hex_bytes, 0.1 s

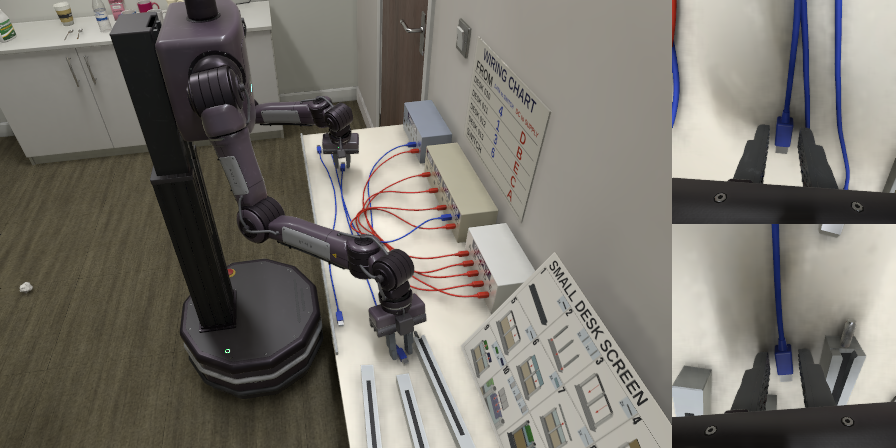R 100 930 650, 9 97 -24, 94 0 35, 26. L -19 926 1371, 2 96 26, -100 1 6, 26. Base. Camera 1699, -3 65 76, 100 4 0

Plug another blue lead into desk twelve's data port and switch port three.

7FD7FE80B800800800C49804802808800800800C49800800800
